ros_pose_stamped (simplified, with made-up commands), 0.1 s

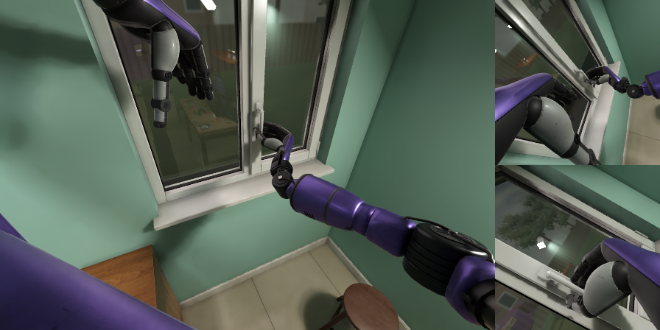R 995 295 1387, 47 86 19, 88 -48 1, 31, tips 26 51 217, 37 111 219, 7 106 220, -22 108 213, -48 112 191. L 552 369 1651, 0 0 -100, -100 0 0, 168, tips 26 19 216, 37 -182 218, 7 -183 219, -22 -184 213, -49 -181 180. Camera 118 32 1836, 75 29 -59, 36 -93 0
right_pose: {position: {x: 0.9948, y: 0.2951, z: 1.3866}, orientation: {x: -0.546, y: -0.329, z: -0.663, w: 0.392}}
right_gripper: {position: 0.0310}
right_thumb: {thumb_x: 0.0263, thumb_y: 0.0511, thumb_z: 0.2175}
right_index: {index_x: 0.0366, index_y: 0.1108, index_z: 0.2193}
right_middle: {middle_x: 0.0072, middle_y: 0.1059, middle_z: 0.2196}
right_ring: {ring_x: -0.0217, ring_y: 0.1083, ring_z: 0.2128}
right_little: {little_x: -0.0483, little_y: 0.1120, little_z: 0.1913}
left_pose: {position: {x: 0.5516, y: 0.3695, z: 1.6507}, orientation: {x: -0.707, y: 0.707, z: 0.001, w: 0.001}}
left_gripper: {position: 0.1680}
left_thumb: {thumb_x: 0.0263, thumb_y: 0.0186, thumb_z: 0.2162}
left_index: {index_x: 0.0369, index_y: -0.1824, index_z: 0.2183}
left_middle: {middle_x: 0.0070, middle_y: -0.1830, middle_z: 0.2192}
left_ring: {ring_x: -0.0219, ring_y: -0.1840, ring_z: 0.2127}
left_little: {little_x: -0.0491, little_y: -0.1808, little_z: 0.1800}

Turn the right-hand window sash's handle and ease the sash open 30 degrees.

right_pose: {position: {x: 0.9997, y: 0.2988, z: 1.3862}, orientation: {x: -0.553, y: -0.328, z: -0.660, w: 0.389}}
right_gripper: {position: 0.0230}
right_thumb: {thumb_x: 0.0263, thumb_y: 0.0551, thumb_z: 0.2175}
right_index: {index_x: 0.0366, index_y: 0.1063, index_z: 0.2193}
right_middle: {middle_x: 0.0072, middle_y: 0.0998, middle_z: 0.2191}
right_ring: {ring_x: -0.0217, ring_y: 0.1033, ring_z: 0.2128}
right_little: {little_x: -0.0483, little_y: 0.1061, little_z: 0.1913}
left_pose: {position: {x: 0.5516, y: 0.3691, z: 1.6507}, orientation: {x: -0.707, y: 0.707, z: 0.000, w: 0.001}}
